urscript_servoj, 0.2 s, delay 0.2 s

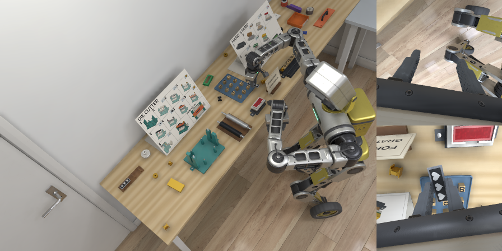R joints 94 91 -86 121 -86 97 66, 319 -393 117, 0 0 -100, 58 81 0, 22. L joints 93 1 -88 110 -87 91 16, 271 -71 103, 0 0 -100, -100 7 0, 64. Torso joints 335. Base. Camera 563 781 1576, 10 -55 -83, -98 10 -18
servoj([1.6324, 1.5924, -1.4967, 2.1191, -1.5001, 1.6899, 1.1510]) # right
rq_move(203) # right
servoj([1.6169, 0.0145, -1.5292, 1.9223, -1.5146, 1.5962, 0.2714]) # left
rq_move(106) # left
set_torso([0.335])
set_base([0.000, 0.000, 0.0000])

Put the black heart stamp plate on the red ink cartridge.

servoj([1.5844, 1.5109, -1.4838, 2.1979, -1.5064, 1.6503, 0.7632]) # right
rq_move(213) # right
